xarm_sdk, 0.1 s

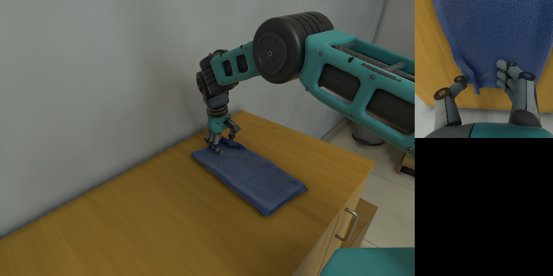R 588 321 36, 10 -13 -99, -60 78 -17, 44, tips 0 -30 122, 19 28 123, 0 29 123, -19 29 123. Camera -92 342 509, 83 4 -55, 2 -100 -4
arm.set_servo_cartesian([588.1, 321.1, 36.5, -170.4, 0.1, -142.4])
arm.set_gripper_position(356)
arm.move_thumb(0.0, -30.4, 122.0)
arm.move_index(19.3, 27.7, 123.4)
arm.move_middle(0.0, 28.8, 123.2)
arm.move_ring(-19.3, 29.2, 123.2)

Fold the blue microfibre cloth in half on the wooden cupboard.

arm.set_servo_cartesian([578.4, 317.3, 34.8, -168.1, -0.1, -142.4])
arm.set_gripper_position(363)
arm.move_thumb(0.0, -30.8, 122.1)
arm.move_index(19.3, 29.4, 123.4)
arm.move_middle(0.0, 29.2, 123.4)
arm.move_ring(-19.3, 29.6, 123.0)
